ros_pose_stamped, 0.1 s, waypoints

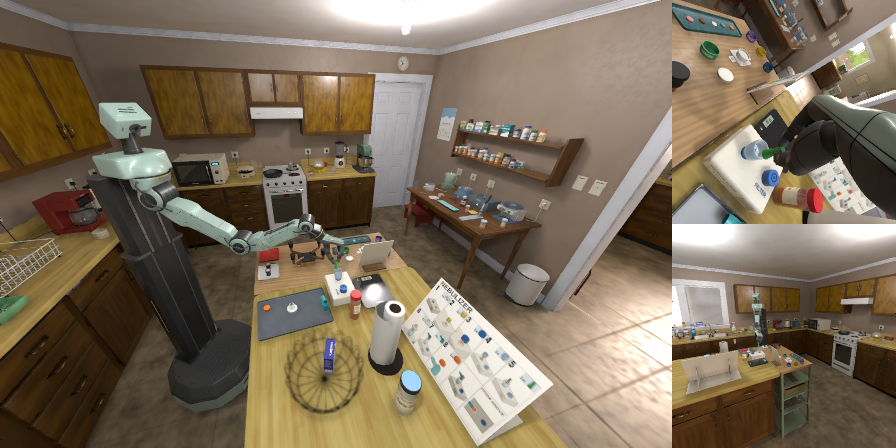R 833 238 1102, 22 -19 -96, 68 73 2, 0, tips 19 44 148, 22 71 150, 8 54 76, -14 51 67. Base. Camera 1127 -621 1822, -28 83 -49, 94 33 1
pose: {position: {x: 0.8330, y: 0.2378, z: 1.1021}, orientation: {x: 0.363, y: 0.920, z: -0.047, w: 0.139}}
gripper: {position: 0.0000}
thumb: {thumb_x: 0.0193, thumb_y: 0.0440, thumb_z: 0.1482}
index: {index_x: 0.0216, index_y: 0.0707, index_z: 0.1495}
middle: {middle_x: 0.0082, middle_y: 0.0536, middle_z: 0.0760}
ring: {ring_x: -0.0136, ring_y: 0.0510, ring_z: 0.0671}
base: {forward: 0.0000, left: 0.0000, turn_left: 0.000}

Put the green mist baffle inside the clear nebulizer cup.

pose: {position: {x: 0.8420, y: 0.2503, z: 1.0861}, orientation: {x: 0.355, y: 0.923, z: -0.044, w: 0.144}}
gripper: {position: 0.0001}
thumb: {thumb_x: 0.0206, thumb_y: 0.0546, thumb_z: 0.1453}
index: {index_x: 0.0234, index_y: 0.0607, index_z: 0.1464}
middle: {middle_x: 0.0081, middle_y: 0.0537, middle_z: 0.0761}
ring: {ring_x: -0.0135, ring_y: 0.0511, ring_z: 0.0671}
